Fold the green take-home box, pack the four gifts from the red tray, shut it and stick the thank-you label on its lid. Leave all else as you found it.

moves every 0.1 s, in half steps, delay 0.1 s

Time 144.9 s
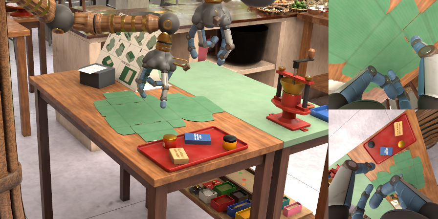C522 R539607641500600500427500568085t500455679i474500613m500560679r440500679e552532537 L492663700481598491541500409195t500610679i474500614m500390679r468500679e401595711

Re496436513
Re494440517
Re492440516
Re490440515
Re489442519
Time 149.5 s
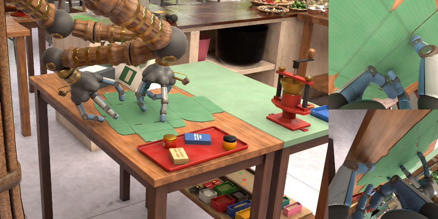C522 R454668669562573528567432530085t500455679i474500613m500560679r440500679e505592619 L492677699481598492540501408195t500611678i474500614m498389679r468500679e402599707

hold
R501500498
R506506501 L496518498
R513512504 L496526498
R517512506
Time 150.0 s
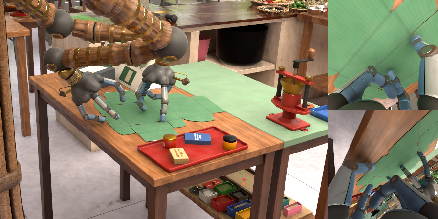C522 R455669669562573528567432530085t500455679i474500613m500560679r440500679e506592618 L492677699481598492540501408195t500611678i474500614m498389679r468500679e402599707

R516508508
R520502510
R524498510
R528490511t500499500
R528482511t500502500e517478502 L495526497
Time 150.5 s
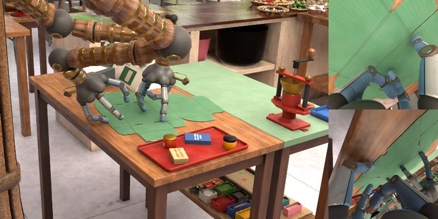C522 R458669670561574527568433531088t500452679i474500613m500560679r440500679e509591617 L492677700481598492540501408195t500612678i474500614m498389679r468500679e402599707

R525476512t500509498
R523474511t500518496
R523472511t500521494
R527470513t500522493
R531474515t500522493
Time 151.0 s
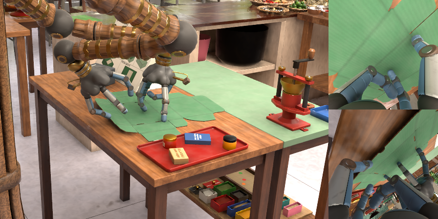C522 R462663672560575527568434532093t500447680i474500613m500560679r440500679e513587616 L493677700482598492541500409195t500612678i474500614m499386678r468500679e402599707

R531482515t500521493
R532490516t500518495e512480503
R527498513503500493500t500510500
R496498505495492493500t500497505
R461500492485482490500t500485508e471478546
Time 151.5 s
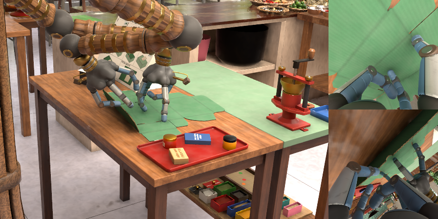C522 R466659674561575527567434532066t500473672i474500613m500560679r440500679e516582615 L493677700482598492541500409195t500612678i474500614m500386677r468500679e402599707

R449514491478474490500t500476508e460462565
R450526493476470490500t500486503e461468557
R462534497474470494500t500496500e466484537
R473534500476472495500t500503498
R485530504479476497500t500503499
